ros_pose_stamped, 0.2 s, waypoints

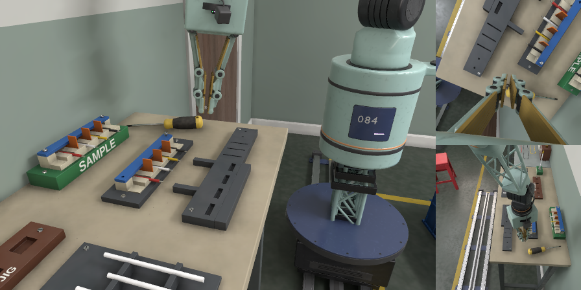R 518 -432 93, 0 -13 -99, 36 -93 12, 8. Base. Camera 1170 -202 336, -85 -27 -46, -29 96 -2
pose: {position: {x: 0.5175, y: -0.4324, z: 0.0926}, orientation: {x: 0.981, y: 0.182, z: -0.012, w: 0.063}}
gripper: {position: 0.0077}
base: {forward: 0.0000, left: 0.0000, turn_left: 0.000}

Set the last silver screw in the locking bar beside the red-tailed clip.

pose: {position: {x: 0.5371, y: -0.4357, z: 0.1079}, orientation: {x: 0.934, y: 0.340, z: -0.041, w: 0.103}}
gripper: {position: 0.0052}
